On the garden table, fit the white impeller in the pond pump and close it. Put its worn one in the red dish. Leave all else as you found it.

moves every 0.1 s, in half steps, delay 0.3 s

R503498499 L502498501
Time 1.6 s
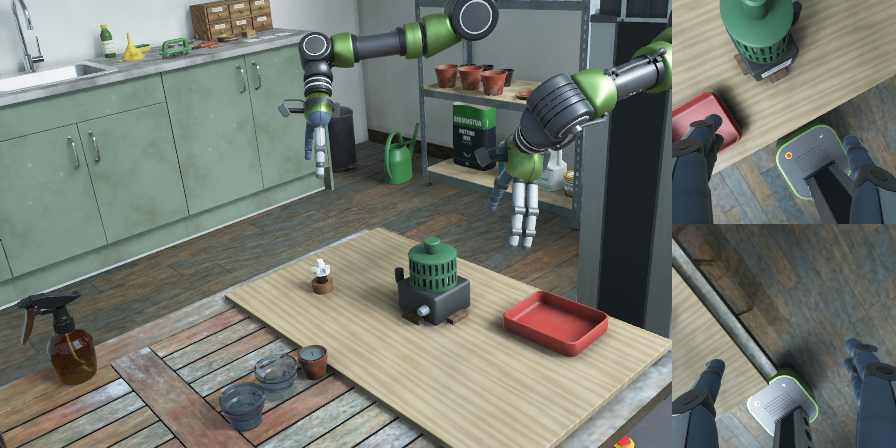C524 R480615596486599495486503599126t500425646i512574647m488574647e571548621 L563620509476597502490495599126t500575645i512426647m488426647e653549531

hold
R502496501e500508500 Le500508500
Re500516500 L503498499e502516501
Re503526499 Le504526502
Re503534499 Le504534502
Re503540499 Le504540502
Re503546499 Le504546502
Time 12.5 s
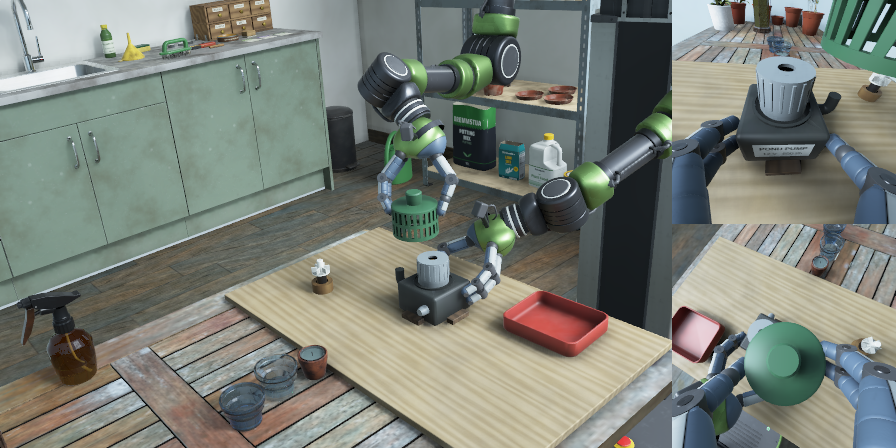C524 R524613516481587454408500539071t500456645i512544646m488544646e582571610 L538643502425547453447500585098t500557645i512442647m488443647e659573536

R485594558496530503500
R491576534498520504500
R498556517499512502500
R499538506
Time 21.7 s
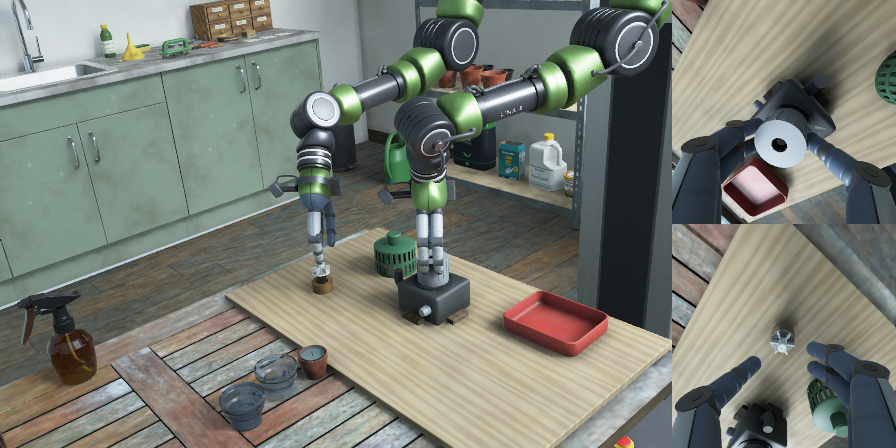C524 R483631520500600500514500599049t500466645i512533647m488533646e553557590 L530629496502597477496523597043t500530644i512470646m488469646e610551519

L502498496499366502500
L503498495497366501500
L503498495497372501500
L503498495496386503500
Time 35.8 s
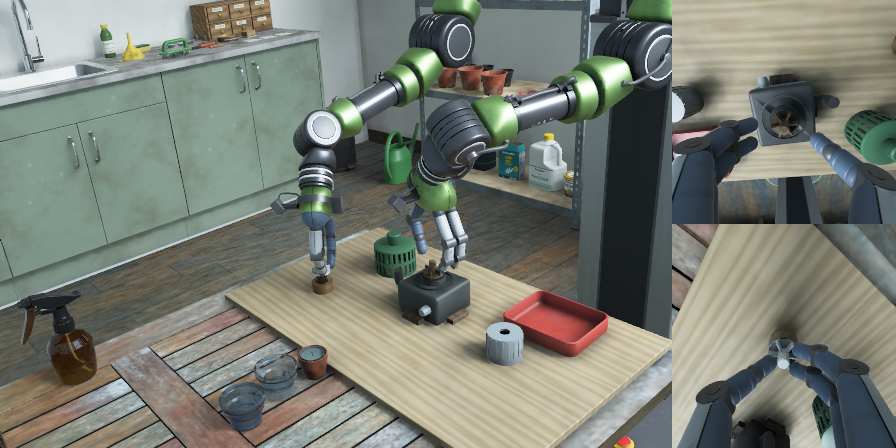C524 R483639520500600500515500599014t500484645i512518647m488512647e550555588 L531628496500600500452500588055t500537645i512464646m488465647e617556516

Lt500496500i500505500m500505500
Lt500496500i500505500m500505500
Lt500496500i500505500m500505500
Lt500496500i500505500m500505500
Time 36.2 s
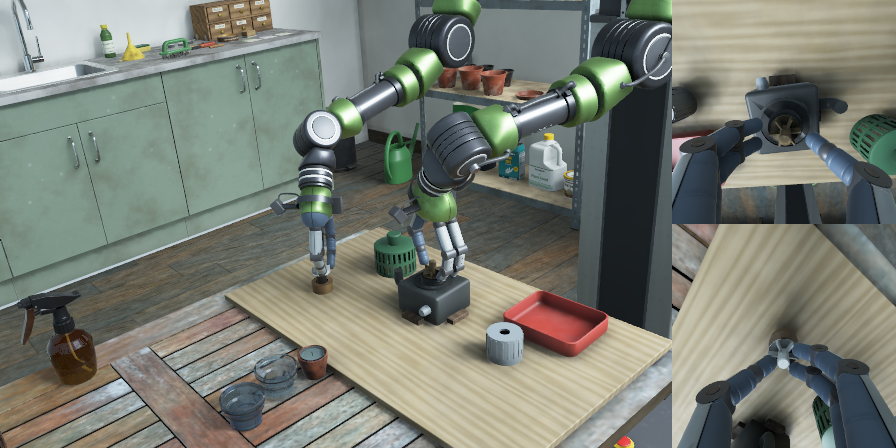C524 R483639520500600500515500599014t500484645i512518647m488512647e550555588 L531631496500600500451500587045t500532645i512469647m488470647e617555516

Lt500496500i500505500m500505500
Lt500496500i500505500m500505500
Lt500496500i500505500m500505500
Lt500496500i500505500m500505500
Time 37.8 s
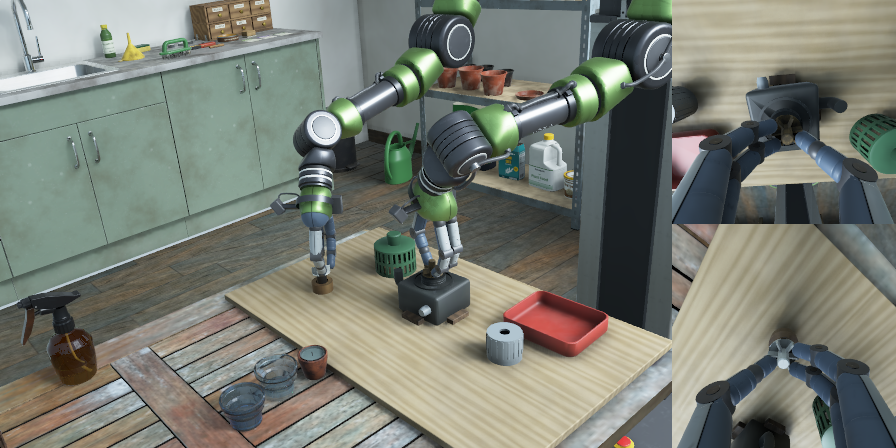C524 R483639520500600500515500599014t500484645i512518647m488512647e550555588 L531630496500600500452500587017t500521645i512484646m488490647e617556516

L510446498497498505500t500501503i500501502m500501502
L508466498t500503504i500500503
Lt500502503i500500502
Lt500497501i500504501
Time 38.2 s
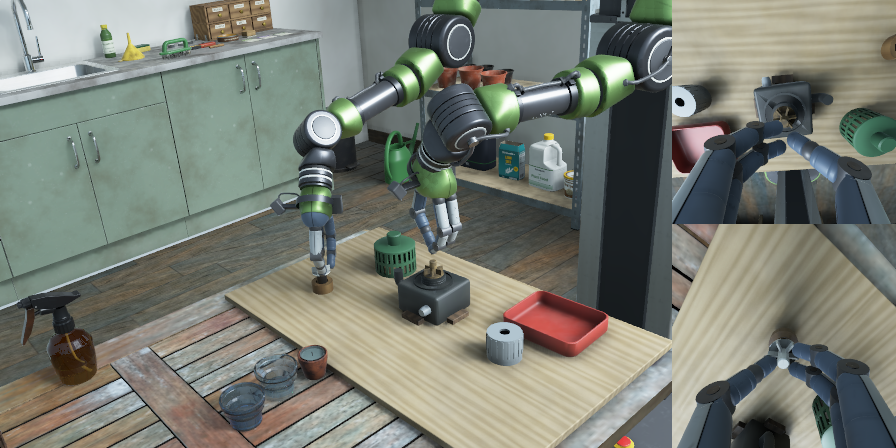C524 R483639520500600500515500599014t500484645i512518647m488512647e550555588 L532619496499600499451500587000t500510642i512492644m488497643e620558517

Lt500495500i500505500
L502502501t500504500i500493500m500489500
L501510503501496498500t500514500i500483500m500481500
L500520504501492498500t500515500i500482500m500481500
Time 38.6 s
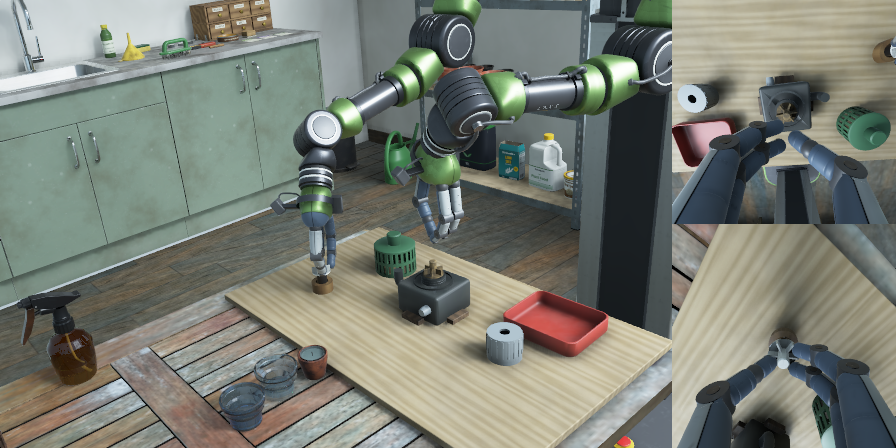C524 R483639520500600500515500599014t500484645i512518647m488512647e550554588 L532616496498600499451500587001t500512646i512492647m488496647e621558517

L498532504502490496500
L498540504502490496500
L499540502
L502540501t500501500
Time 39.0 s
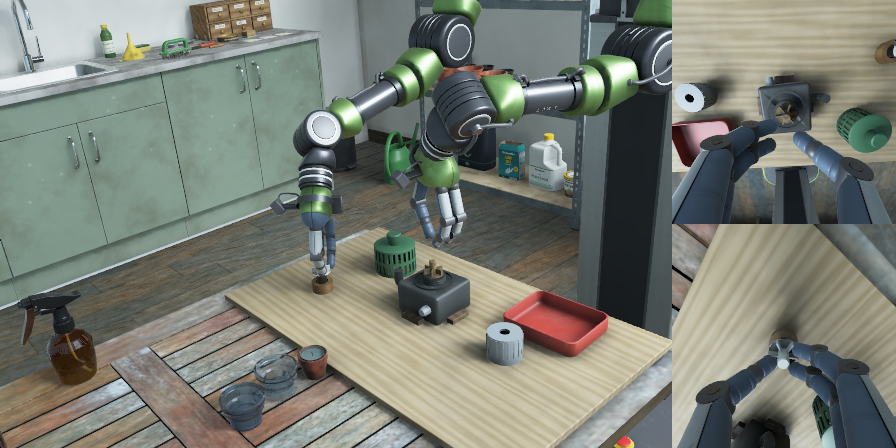C524 R483639520500600500515500599014t500484645i512518647m488512647e550554588 L532618496499600499448500586027t500523646i512479647m488479647e620558517

L502536501
L502532501
L502526501
L502520501
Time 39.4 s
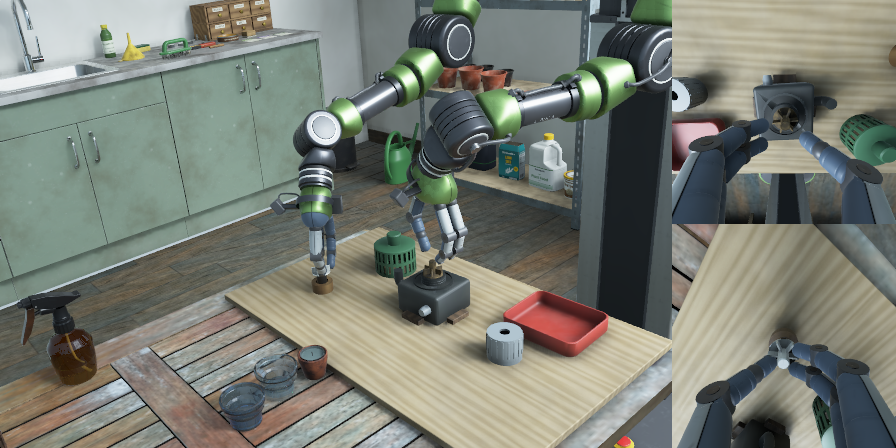C524 R483639520500600500515500599014t500484645i512518647m488512647e550555588 L531626496500600500445500584033t500526646i512475647m488475647e619557517

L502514501
hold
hold
hold
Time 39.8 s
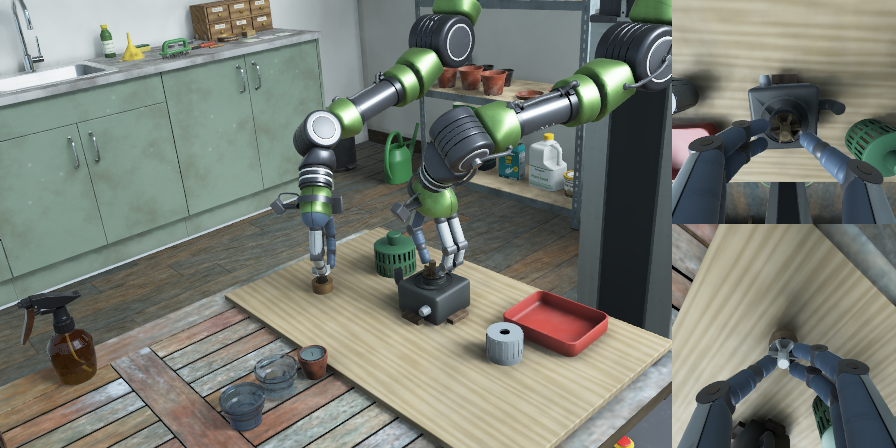C524 R483639520500600500515500599014t500484645i512518647m488512647e550555588 L531631496500600500445500584034t500526646i512475647m488475647e618556517

Lt500498500i500502500m500502500
Lt500495500i500506500m500505500
Lt500495500
Lt500495500i500506500m500505500
Lt500495500i500506500m500505500
Lt500495500i500506500m500505500
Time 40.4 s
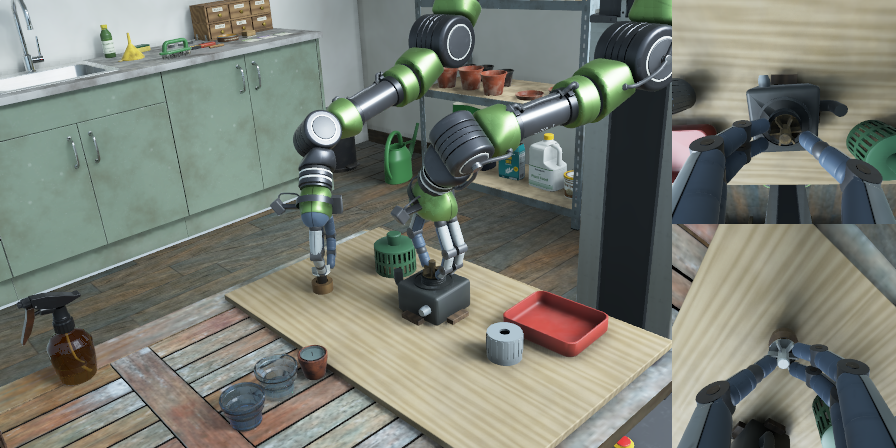C524 R483639520500600500515500599014t500484645i512518647m488512647e550555588 L531631496500600500445500584030t500524646i512477647m488477647e618556517

Lt500495500i500506500m500505500
Lt500499500i500501499m500505500
Lm500505500
Lm500505500
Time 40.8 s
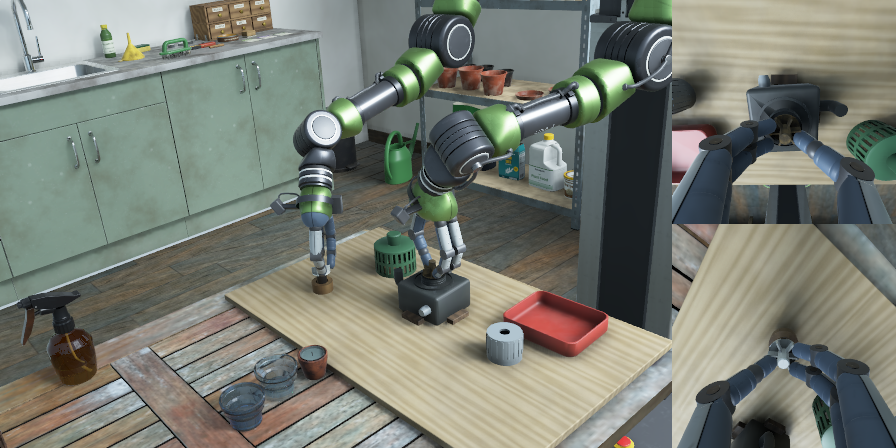C524 R483639520500600500515500599014t500484645i512518647m488512647e550554588 L531631496500600500445500584018t500518646i512483648m488483647e618556517

Lm500505500
Lt500497499i500502499m500501499
Lt500491497i500506498m500505498
Lt500485494i500511497m500509496
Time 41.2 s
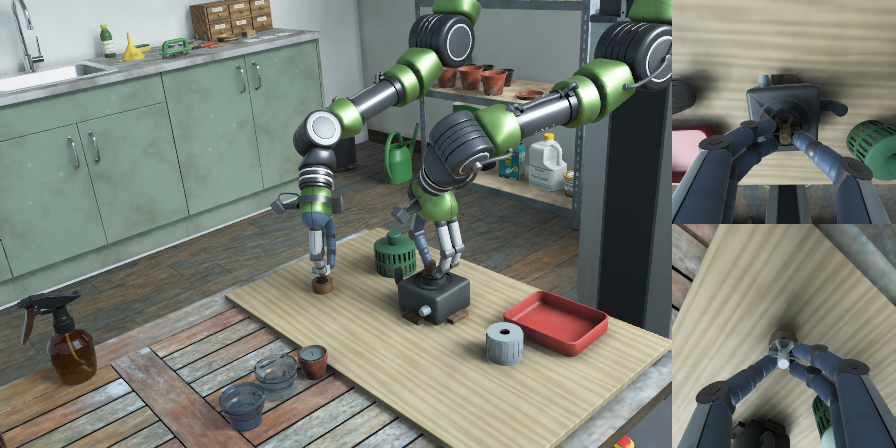C524 R483639520500600500515500599014t500484645i512518647m488512647e550554588 L531631496500600500445500584016t500519646i512483647m488488647e618556517

Lt500484493i500513495m500511495
Li500514495
Li500513495
L503494499t500485494
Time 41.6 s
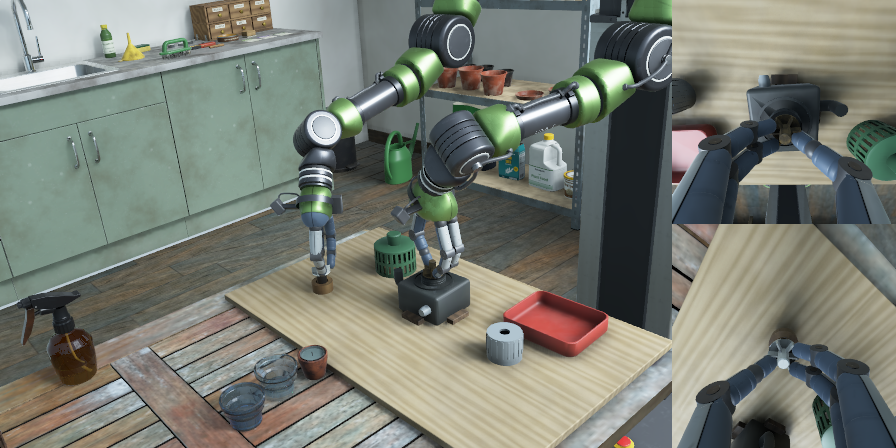C524 R483639520500600500515500599014t500484645i512518647m488512647e550554588 L531631496500600500445500584014t500517645i512483647m488488647e618556517

L503490499
L502486501
L504484502
L504486502
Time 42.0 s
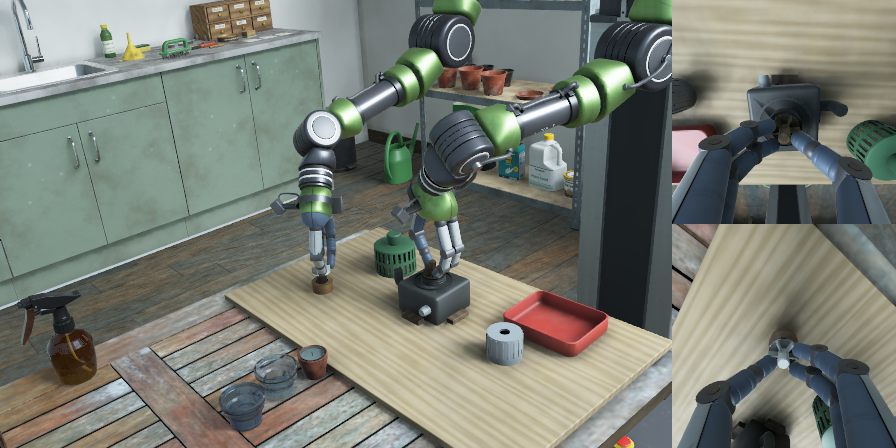C524 R483639520500600500515500599014t500484645i512518647m488512647e550555588 L531631496500600500445500584014t500516645i512483647m488488647e618557517

hold
hold
hold
L502476501
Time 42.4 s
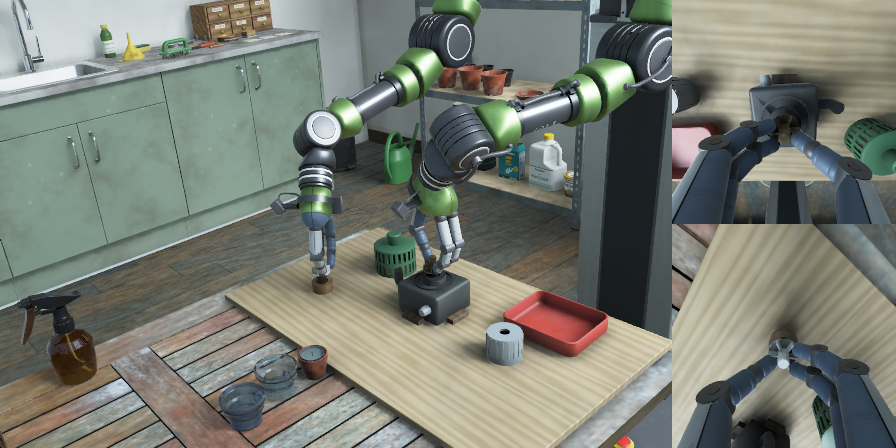C524 R483639520500600500515500599014t500484645i512518647m488512647e550555588 L531629496500600500445500584014t500516645i512483647m488488647e619557517

L502454501t500487495i500512496m500510496
L503436499
L510438498498498504500t500488495i500511496m500509496
L541460486489498517500
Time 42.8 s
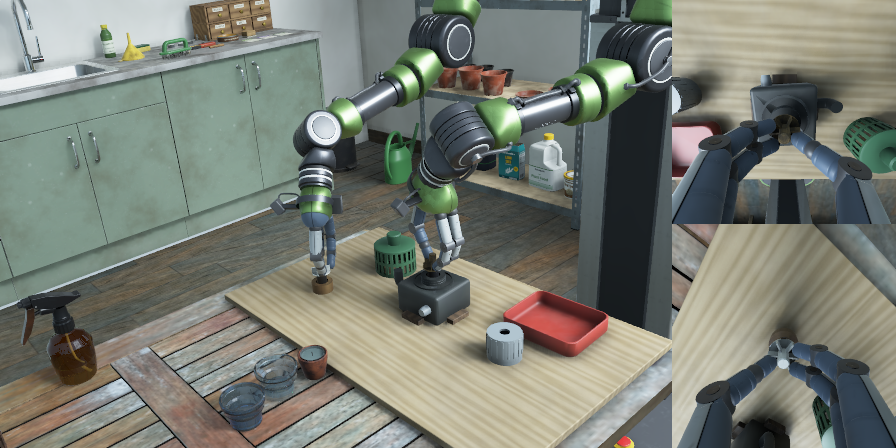C524 R483639520500600500515500599014t500484645i512518647m488512647e550555588 L531627496500600500445500584014t500516645i512483647m488488647e619557517

L580486472479498532500
L612512460472498540500t500489496
L626526454470498543500
L629536453470498543500
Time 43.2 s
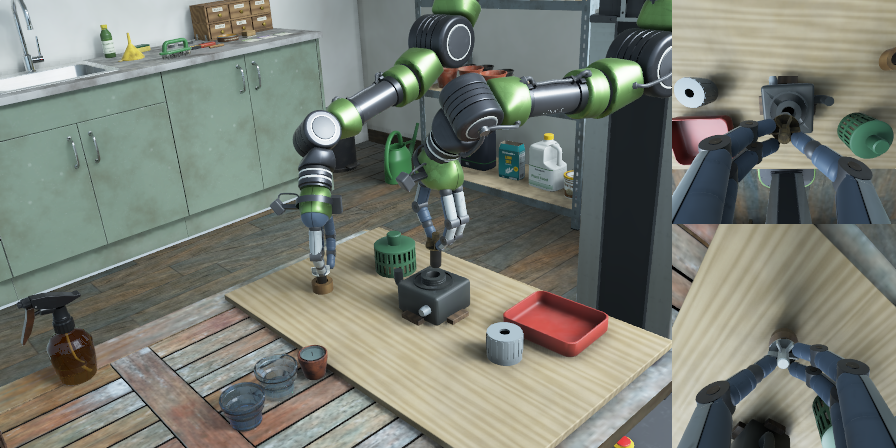C524 R482639520500600500515500599014t500484645i512518647m488512647e550555588 L537618494491599494445500583014t500516645i512483647m488488647e630563520

L629542453469496542500
L626548454469496542500
L621552455469496542500
L606554461472498540500
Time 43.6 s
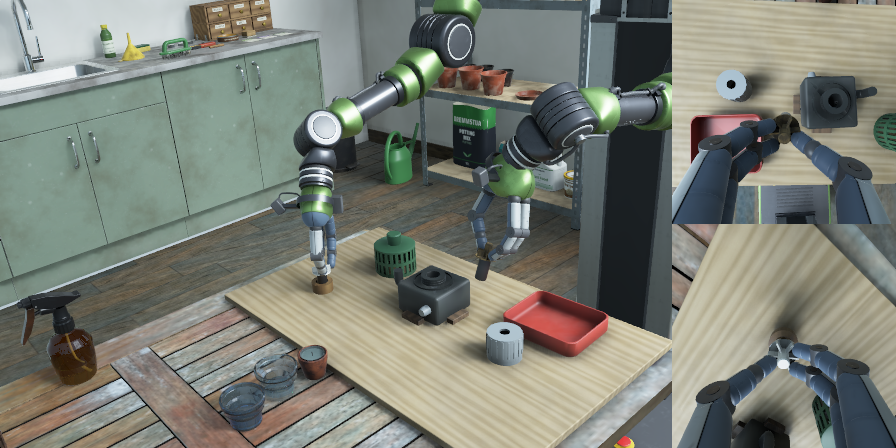C524 R483639520500600500515500599014t500484645i512518647m488512647e550554588 L555622486469593479444500583014t500517645i512483647m488488646e652571529

L589552468475498534500
L556548480483498523500
L527544492
L506540497495500504500
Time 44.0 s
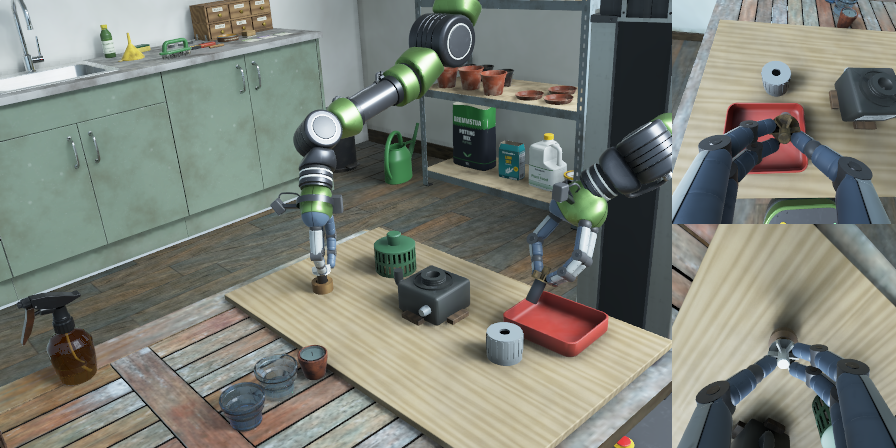C524 R483639520500600500515500599014t500484645i512518647m488512647e550554588 L575631478448577463442499582014t500517645i512483647m488488646e672573544

L502536501
L502522501
hold
hold
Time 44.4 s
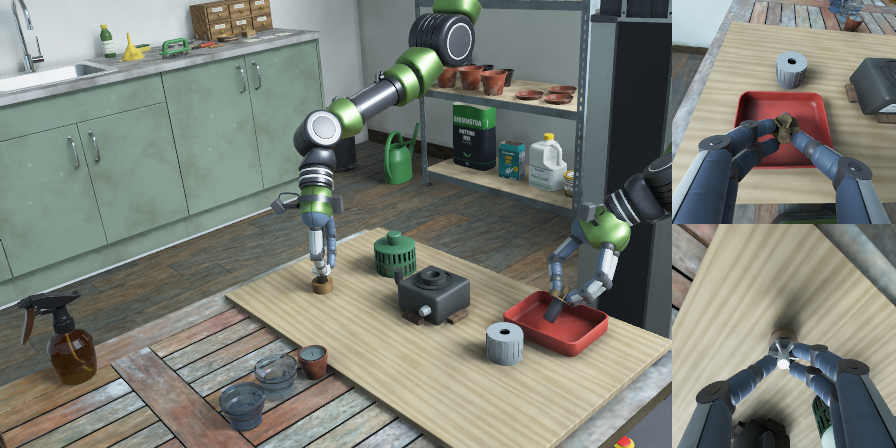C524 R483639520500600500515500599014t500484645i512518647m488512647e550554588 L580640476442570459442500581014t500517645i512483647m488488646e674572548

hold
R502478501 Lt500490496i500510497m500508497
R502458501 Lt500499499i500501499m500498500
R504440502499498502500 Lt500516501i500485500m500480501
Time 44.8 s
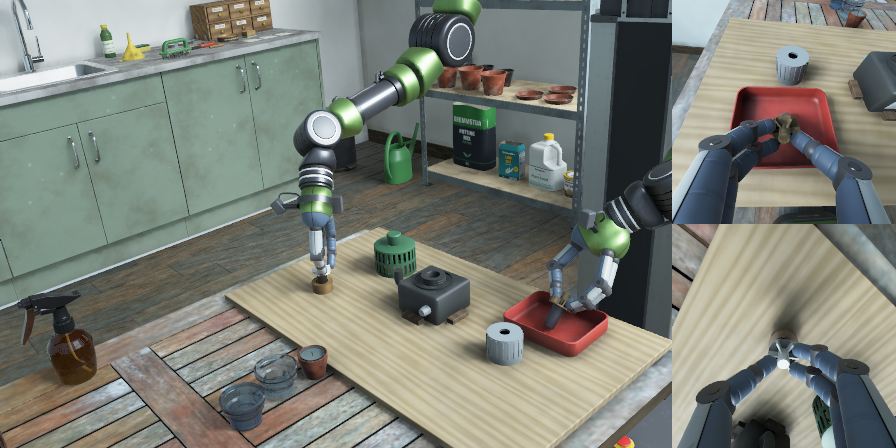C524 R483639520500600500515500599014t500484645i512518647m488512647e550554588 L580641476442570459442500581014t500517645i512483647m488488646e674572548

R510432498495494504500 Lt500528501i500474500m500474501
R530432491484484514500 Lt500530500i500474500m500470500
R554436483471474525500 L502496501t500518499
R579448474463466535500 L506476506t500507499m500489499
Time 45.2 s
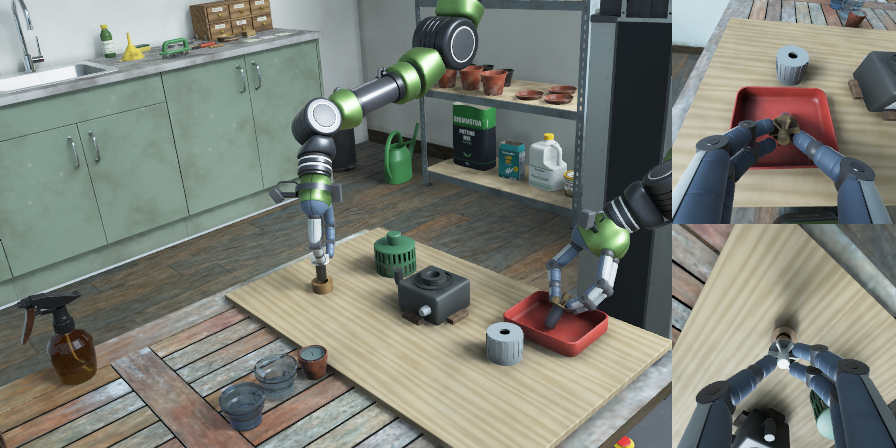C524 R483630520499600499514501599014t500484645i512518647m488512647e553557590 L580641476442570459442500581038t500529646i512472647m488475648e674572548

R597460466463462539500 L511452508501500498500
R609472456479460527500 L510432507503498490500
R614482447500460513500 L497430501509496480500
R613490440523462494500 L468450483516494461500
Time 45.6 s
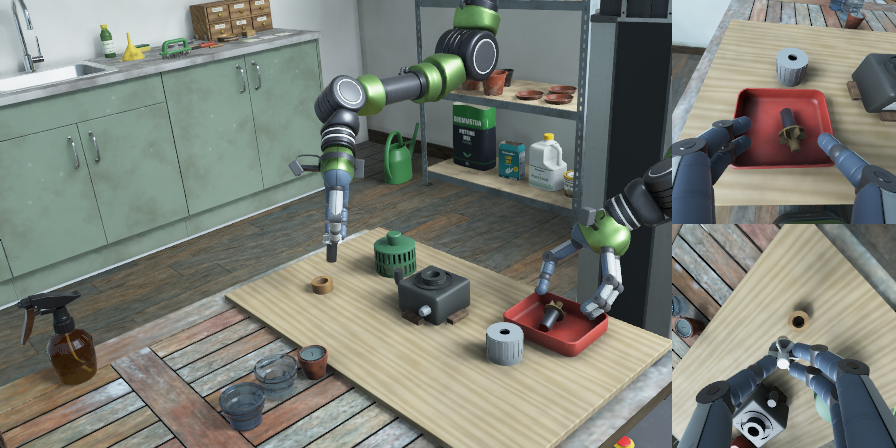C524 R492621516485597482497518598014t500484645i512518647m488512647e564564597 L580639476442570459442500581073t500546645i512456647m488456647e674572548

R611500436540464480500 L436478462523492444500
R607504439544468473500 L410502443528490431500
R600506444538472475500 L399514435527490428500
R580504461524482481500 L401516439523492435500
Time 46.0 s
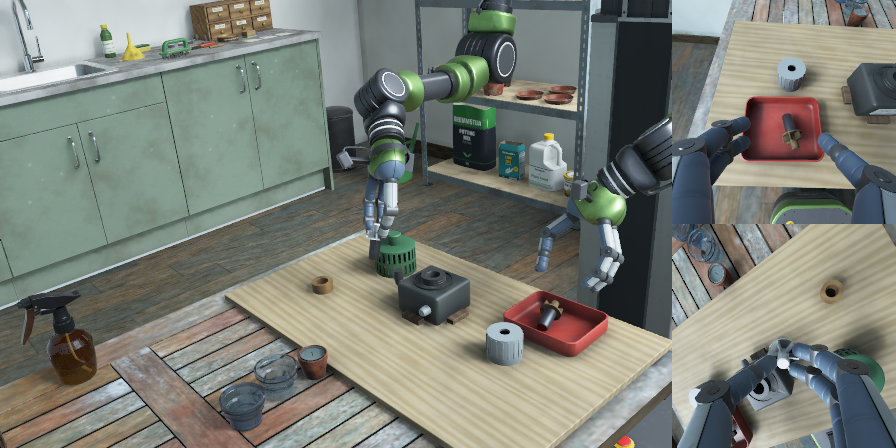C524 R512618507484597480473516595014t500484645i512518647m488512647e574568600 L579629476455581462440504580074t500546645i512455647m488455647e674572547

R558502476512488490500 L411514446520496445500
R537500490 L422510454516498457500
R520498497 L436506462511500467500
L455504474506500480500
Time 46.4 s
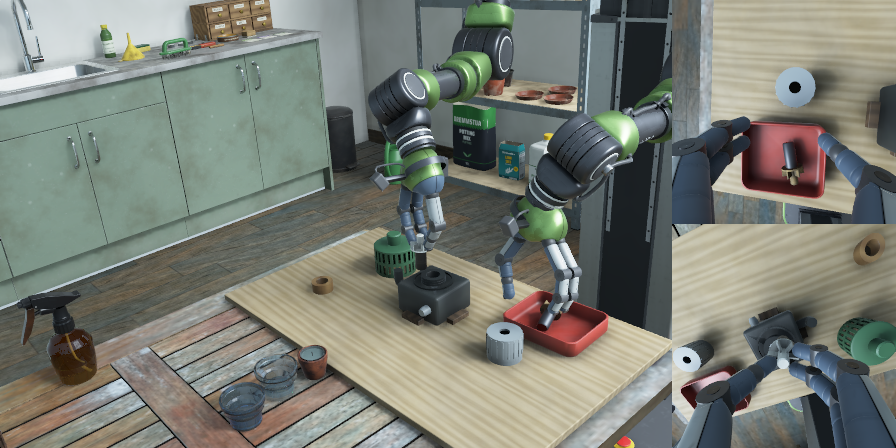C524 R528620497499600499460500592014t500484645i512518647m488512647e570563587 L562633464494597475440517579074t500546645i512455647m488455647e647569522

L475502487
hold
R502498501
hold
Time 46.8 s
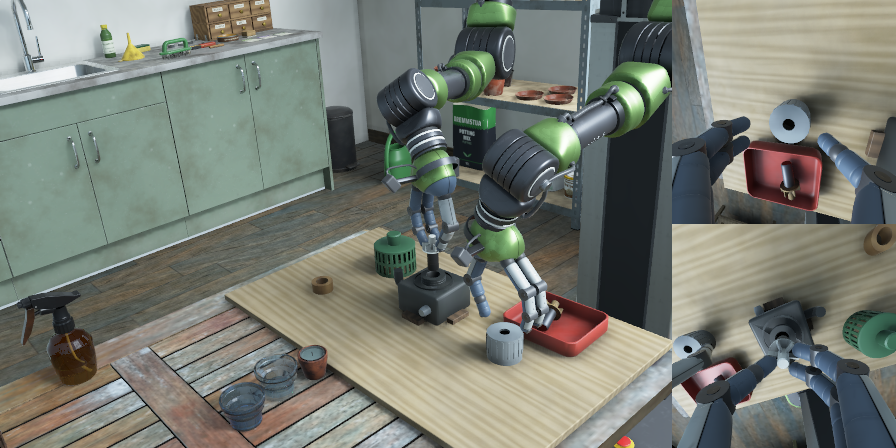C524 R531620496500600500458500591014t500484645i512518647m488512647e571562586 L551635458513597481444523580074t500546645i512455647m488455647e621554505

hold
hold
hold
R499500502 L501500503
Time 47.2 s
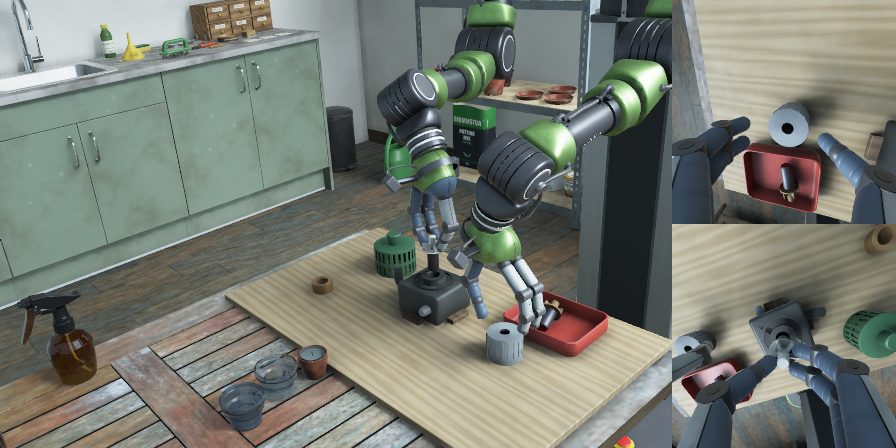C524 R532620496500600500458500591014t500484645i512518647m488512647e571562586 L551635458513597481444523580074t500546645i512455647m488455647e621554504

R499500502
L501498503
hold
hold
R502510501
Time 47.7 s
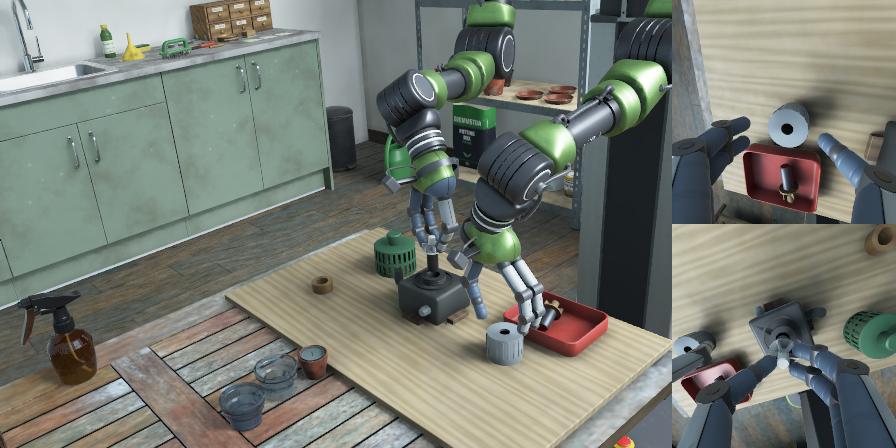C524 R531620496500600500458500591014t500484645i512518647m488512647e571562586 L551635458513597481444523580074t500546645i512455647m488455647e621554504

R502522501
R504530502
R502530501
R502530501
R501528503500500500500
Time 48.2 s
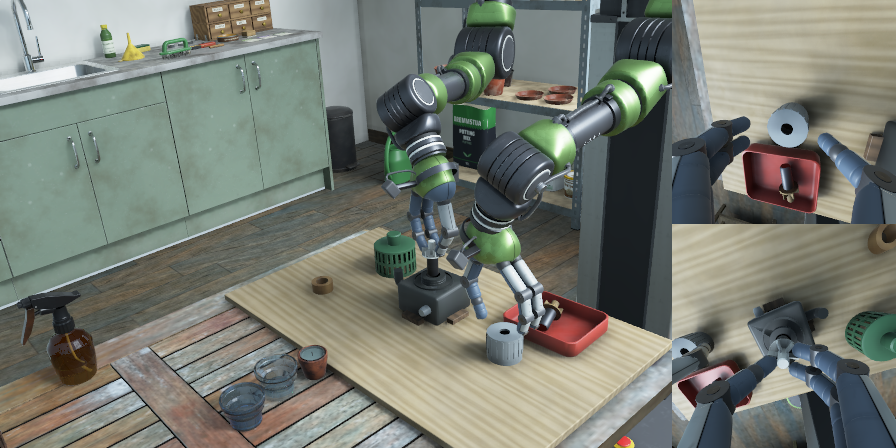C524 R531623496500600500458500591014t500484645i512518647m488512647e571562585 L551635458513597481444523580074t500546645i512455647m488455647e621554504

R501526503
R501524503
hold
hold
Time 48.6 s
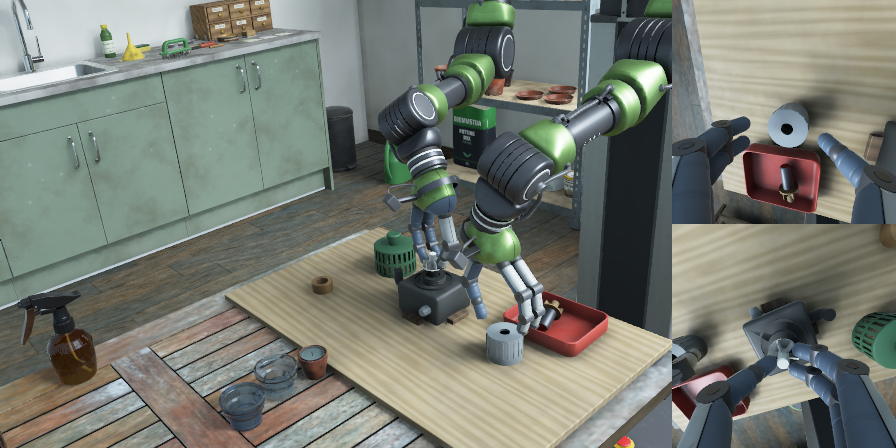C524 R531629496500600500458500591014t500484645i512518647m488512647e571562585 L551635458513597481444523580074t500546645i512455647m488455647e621554504

hold
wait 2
Rt500509497i500491497m500492497 L502518501t500496500i500504500m500504500
Rt500497500i500502500m500505500 L502536501t500495500i500505500m500505500
R502500501t500475502i500524501m500528502 L502546501t500495500
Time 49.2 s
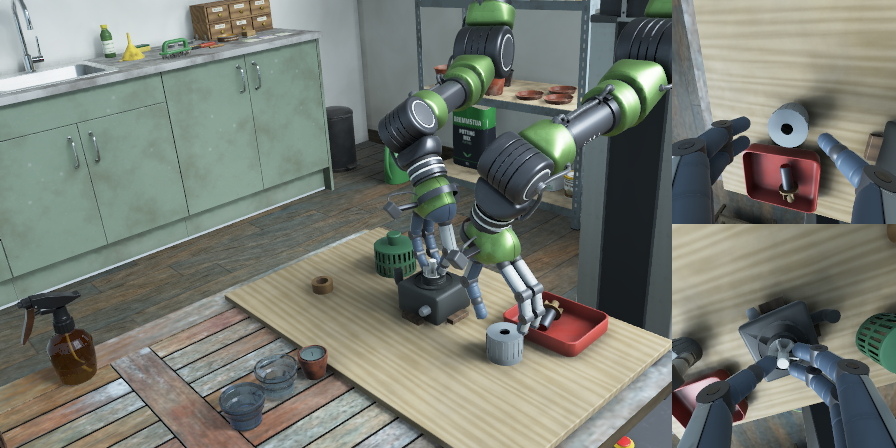C524 R531631496500600500458500591014t500484645i512518647m488512647e571562585 L551635458513597481444523580074t500546645i512455647m488455647e621554504

Rt500460501i500533501m500539502 L503542504t500495500i500505500m500505500
Rt500461500i500537499m500540500 L503526504t500495500i500505500m500505500
R501494503t500476498m500526498 Lt500495500i500505500m500505500
R501476503m500513497 L502500501500500500500t500495500i500505500m500505500
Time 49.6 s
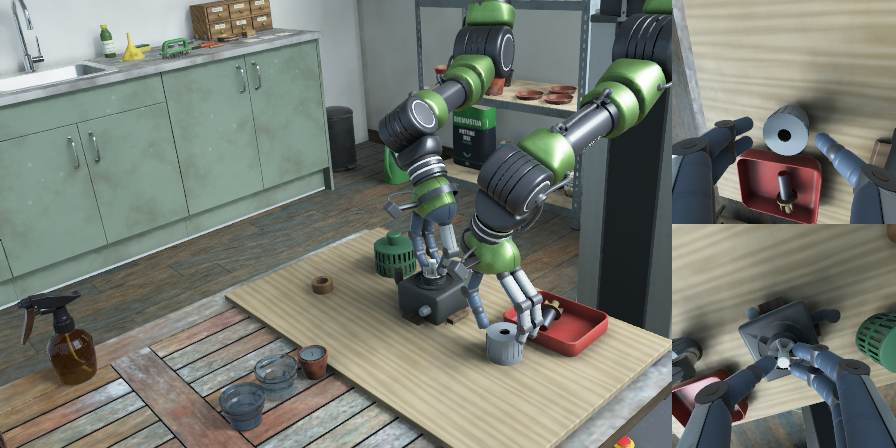C524 R531631496500600500458500591036t500472647i512527648m488525648e570562584 L551641458513597481444523580065t500542645i512460647m488459647e618551502

R500454504t500497499 Lt500495500i500505500m500505500
R501438512493494505500 Lt500495500i500505500m500505500
R499436527485490512500 Lt500495500i500505500m500505500
R496456554473482524500 Lt500495500i500505500m500505500
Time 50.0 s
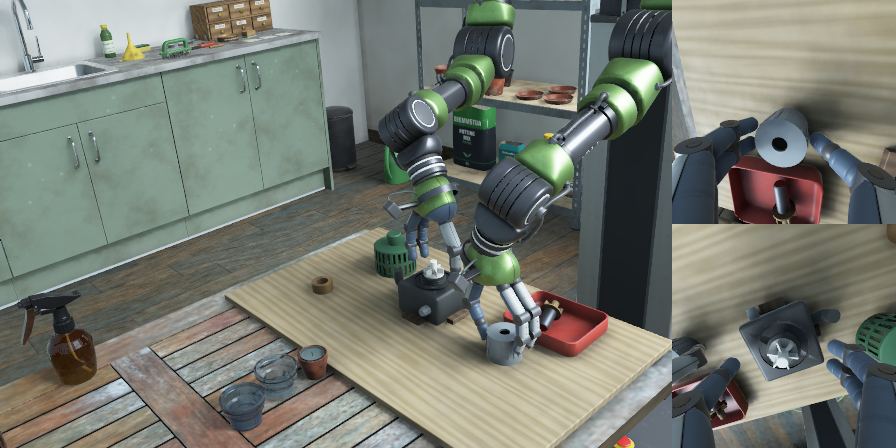C524 R531630496500600500458500591097t500442646i512556647m488556648e571562585 L551644458513597481444523580055t500537645i512464647m488464647e617550502

R492480579463474535500 Lt500496499i500503499m500503499
R490502604462470541500 Lt500488497i500510498m500510498
R486516617467468541500 L503494504t500479494i500516496m500516496
R482524624477470535500 L501476503t500477492i500518495m500518495
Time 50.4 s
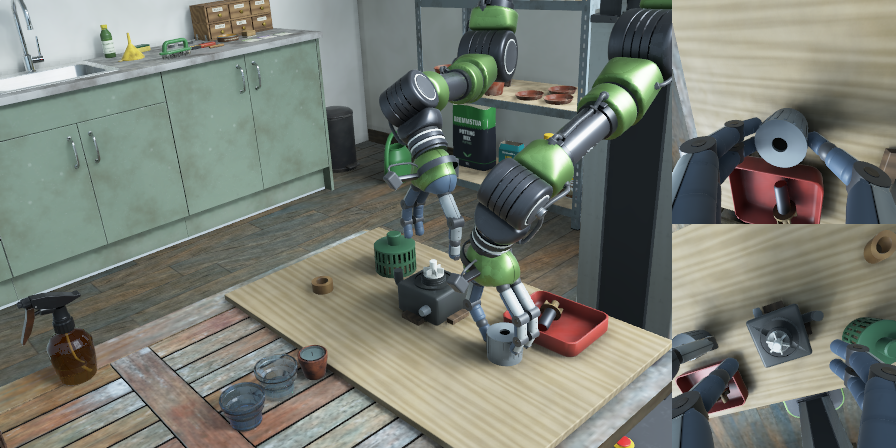C524 R530620501491599489451505587100t500441645i512558647m488558646e578568598 L551644457513597482444522580047t500533646i512468647m488468647e617550501

R480526623486474531500 L498454504499496502500t500477493i500519495m500519495
R482524615494478524500 L494432511495486509500
R483522604499482520500 L493416521492474519500
R486516586499486515500 L490414536490464531500
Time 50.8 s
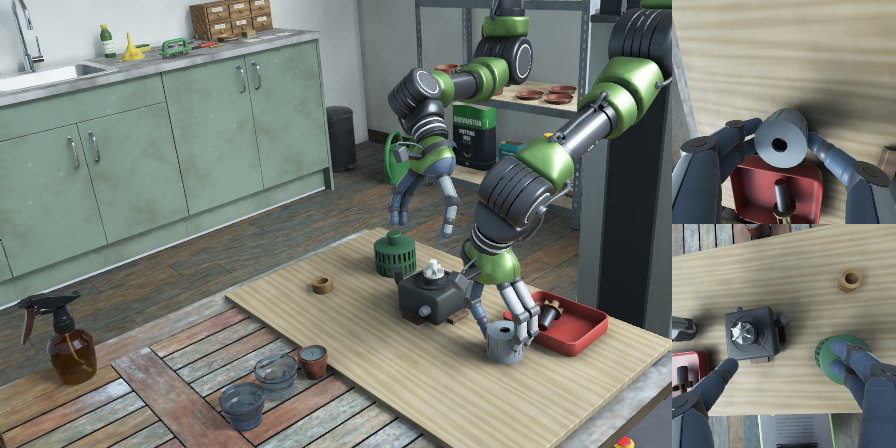C524 R528622519474591469436508576100t500441645i512558647m488558646e588572615 L551643458513597482444522580044t500531645i512469647m488469647e617550502

R490510565499492511500 L486422544487456541500
R496504538 L479434557489450546500
R500502518 L473444565494446545500
L463454573505442530500
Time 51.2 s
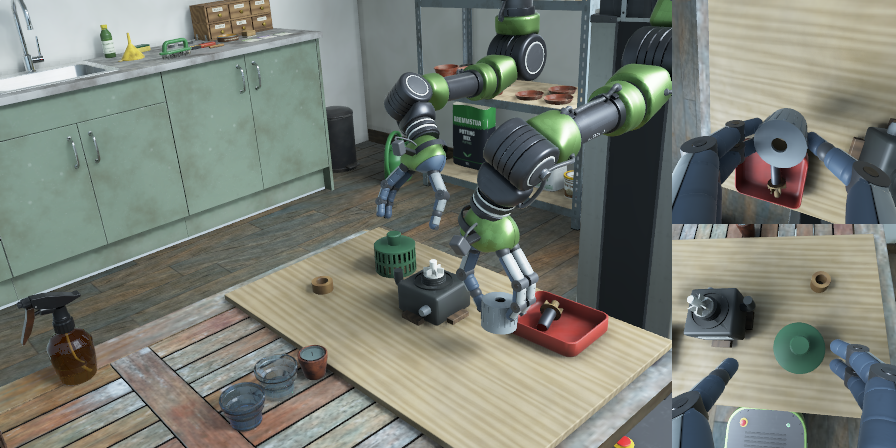C524 R524626537467586462426502568100t500441645i512558647m488558646e597573624 L549629460506598479432519571044t500530645i512470646m488469646e627559510

L457462577516440508500
L450472578525442486500
L450482573528446472500
L451496576529450463500
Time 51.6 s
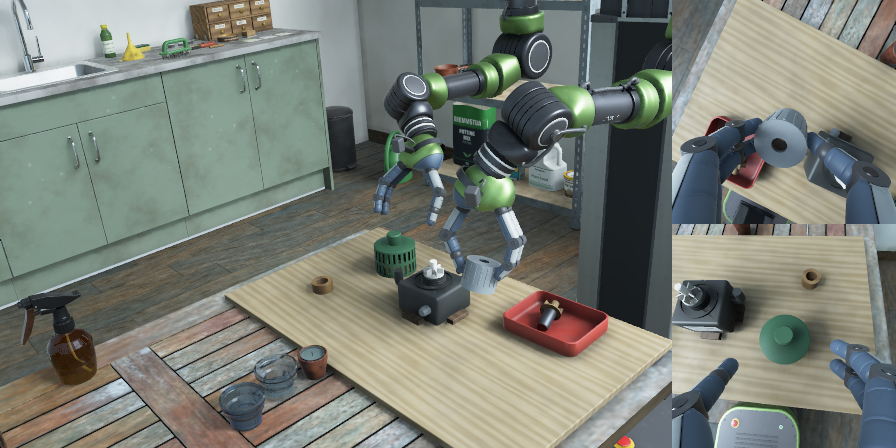C524 R524626542465585461425500567100t500441645i512558647m488558646e600573626 L543618473490596475408501540044t500530645i512470646m488469646e639567523

L452506578526454464500
L458510571519464474500
L471512555510474485500
L485508533504486493500
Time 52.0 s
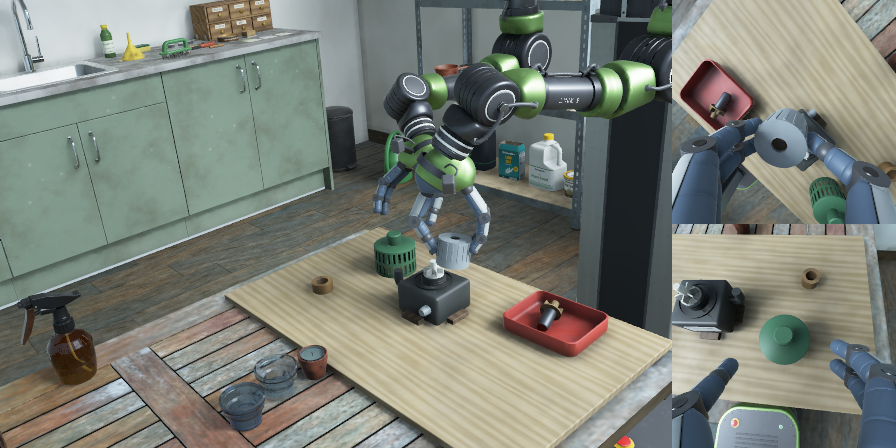C524 R523627542465586461426500567100t500441645i512558647m488558646e600573626 L536616484509599490401510513044t500530645i512470646m488469646e628563522

hold
R502498501
L502500501
hold
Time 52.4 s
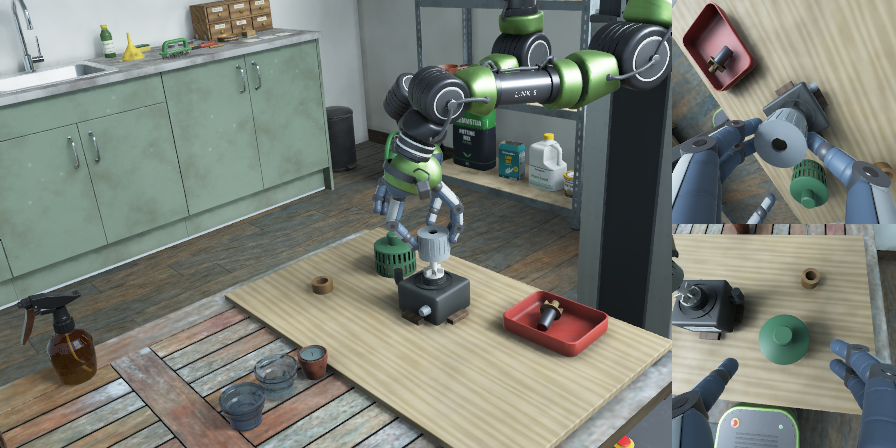C524 R523627542465586461426500567100t500441645i512558647m488558646e600573626 L529618495523597501403523496044t500530645i512470646m488469646e616557522

hold
L502512501
L502528501
L502538501
